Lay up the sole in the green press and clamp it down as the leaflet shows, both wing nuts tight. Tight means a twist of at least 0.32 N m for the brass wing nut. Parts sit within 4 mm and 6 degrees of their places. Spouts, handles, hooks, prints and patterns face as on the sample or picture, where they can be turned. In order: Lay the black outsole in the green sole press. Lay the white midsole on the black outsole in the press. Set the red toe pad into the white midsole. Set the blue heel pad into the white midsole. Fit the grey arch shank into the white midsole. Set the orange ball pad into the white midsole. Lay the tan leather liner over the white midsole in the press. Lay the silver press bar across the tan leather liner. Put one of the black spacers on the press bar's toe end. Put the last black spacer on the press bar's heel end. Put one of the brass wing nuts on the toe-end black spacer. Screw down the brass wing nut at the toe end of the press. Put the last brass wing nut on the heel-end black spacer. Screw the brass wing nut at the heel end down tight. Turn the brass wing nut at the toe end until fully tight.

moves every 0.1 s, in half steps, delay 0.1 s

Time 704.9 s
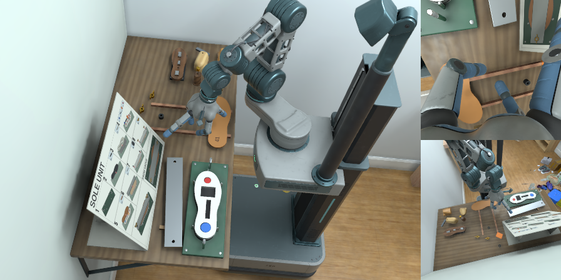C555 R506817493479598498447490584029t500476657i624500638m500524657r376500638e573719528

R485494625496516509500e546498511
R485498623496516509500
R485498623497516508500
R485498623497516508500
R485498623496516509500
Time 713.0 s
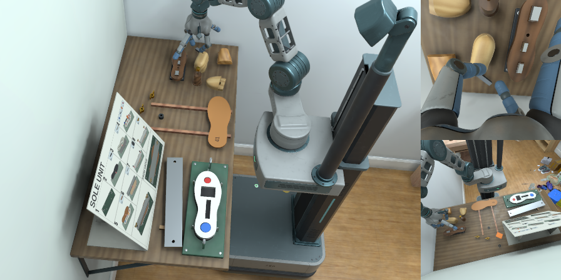C555 R507820597500600500427500568030t500476657i624500638m500524658r376500638e559729555

hold
Rt500496501i498500501m500504501r502500501
Rt500480505i492500507m500520505r508500507
Rt500460506i481500514m500545506r519500514
Rt500445501i474500516m500555501r526500516
Rt500451495i476500513m500551495r524500513
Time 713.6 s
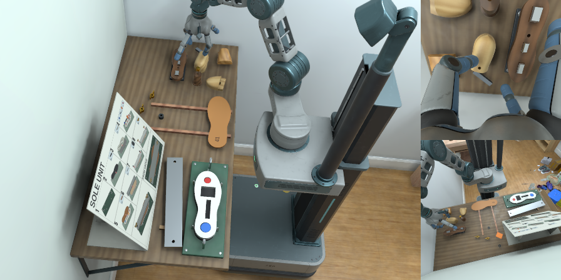C555 R507820597500600500427500569085t500447664i613500647m500551664r387500647e559729555

Rt500469494r515500508
Rm500517495
hold
Ri499500501
R500498497t500512500i487500501m500488500r513500500
R500494493m500488500
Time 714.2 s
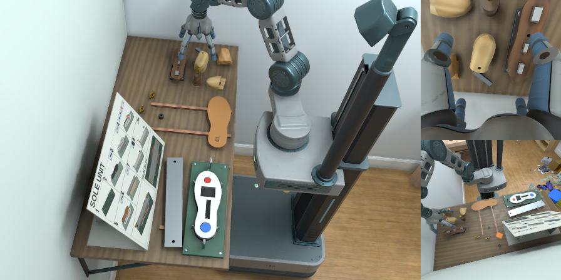C555 R507820597500600500427500569160t500407658i594500657m500593657r406500658e559729555

R499492487t500510499i488500500m500489500
R499488484t500509499i490500499m500490499r510500499
R499486482t500510500i490500500m500489500r511500500
R499482477t500511500i489500500m500489500r511500500
R503480472t500511500i489500500m500488500r512500500
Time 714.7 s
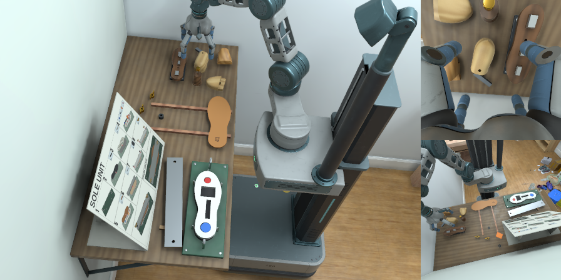C555 R506817593500600500427500569129t500426658i575500658m500574658r425500658e561727552

R507478470t500511500i489500500m500489500r511500500e520490483
R512476469t500511500i489500500m500489500r511500500e526490482
R522476469t500511500i489500500m500489500r511500500e533486479
R532476469t500511500i489500500m500488500r511500500e539484477
R541478471t500512500i488500500m500488500r512500500e545482476
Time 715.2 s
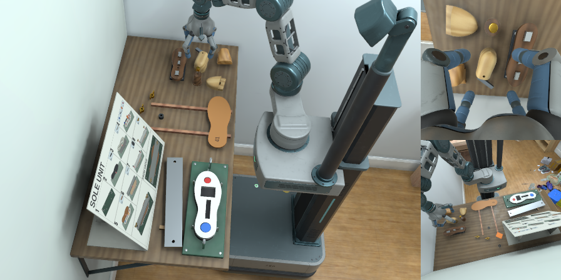C555 R509812586500600500427500569099t500441658i560500658m500560658r440500658e566725548

R546478474t500512500i488500500m500488500r512500500e548484478
R547480480t500512500i488500500m500488500r512500500
R531490498t500506500i489500500m500494500r511500500
R504506525t500505500i494500500m500494500r506500500
R481516546t500503499i496500499m500496499r503500499
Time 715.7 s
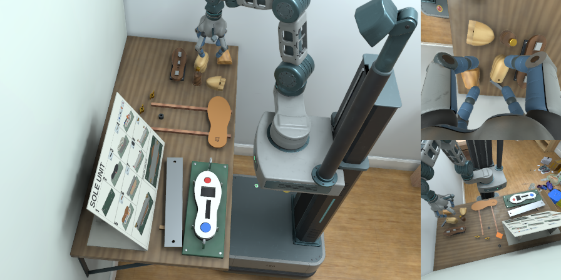C555 R520807581500600500427500569066t500459658i544500658m500544658r456500658e577721543

R474520550t500510497i488500496m500486496r511500496
R476522547t500501500i498500500m500498500r502500500
R477524545
R481526546
R487526542
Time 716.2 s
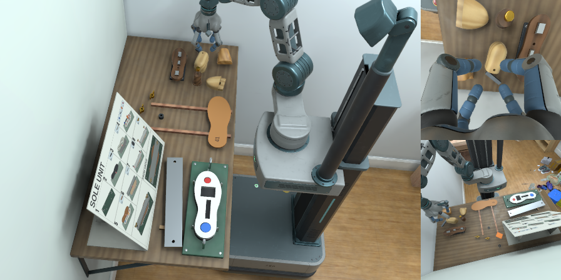C555 R514812593500600499427501569055t500463657i537500657m500537657r463500657e568725551

R490526537t500499500
R492524531i501500500
R496522529
R498520526
R500520520
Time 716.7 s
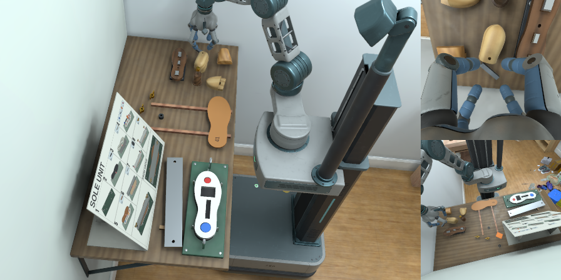C555 R512819603500600499427501569059t500461658i539500658m500539658r461500658e562731558

R501516516
R501512513
R500510510
R500508507
hold
